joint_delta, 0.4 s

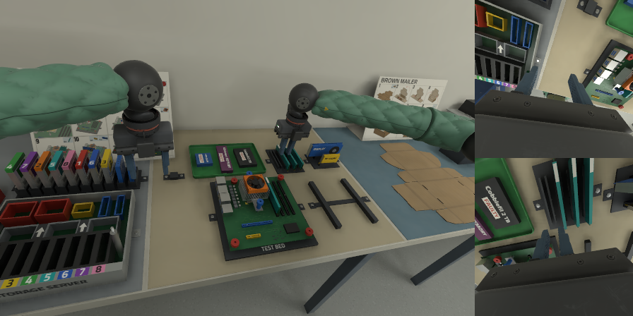R joints 87 40 -90 101 -93 89 -119, 790 -145 890, -1 0 -100, 0 -100 0, 18. L joints 110 63 -106 124 98 -86 -115, 632 302 982, 0 0 -100, 11 -99 0, 60. Torso joints 589. Base. Camera 208 247 1380, 72 -27 -64, -23 -96 14

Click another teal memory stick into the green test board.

R486497497439485485443500 L501500501500501499500500 B500500500
